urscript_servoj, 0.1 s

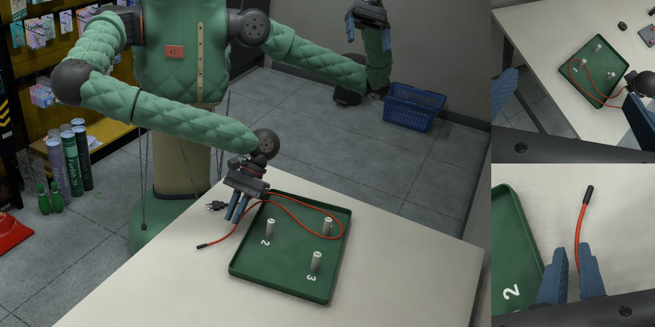R joints 95 11 -105 91 -118 97 124, 838 76 56, 45 -42 -79, -68 -73 0, 12. L joints 22 65 33 136 80 -99 -137, 528 502 419, 80 -14 -58, 1 -97 25, 110. Torso joints 582. Camera 1735 -109 850, -81 19 -56, 18 98 7
servoj([1.6503, 0.1925, -1.8295, 1.5898, -2.0555, 1.6921, 2.1627]) # right
rq_move(227) # right
servoj([0.3834, 1.1328, 0.5674, 2.3687, 1.4008, -1.7263, -2.3882]) # left
rq_move(0) # left
set_torso([0.582])

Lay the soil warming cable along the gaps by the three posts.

servoj([1.6461, 0.1958, -1.8333, 1.5805, -2.0621, 1.6909, 2.1716]) # right
rq_move(194) # right
